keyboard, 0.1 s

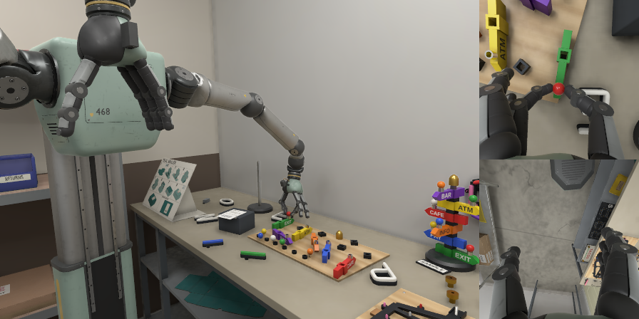R -181 0 471, 0 100 0, 63 0 78, 126, tips 0 -75 145, 23 74 147, 0 74 147, -23 74 147. L 202 423 1344, -21 94 -27, -72 4 70, 15, tips 0 17 144, 23 -77 145, 0 -16 146, -23 -81 144. Base. Camera 485, -1 13 99, 100 4 0

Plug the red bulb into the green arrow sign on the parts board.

L> x1
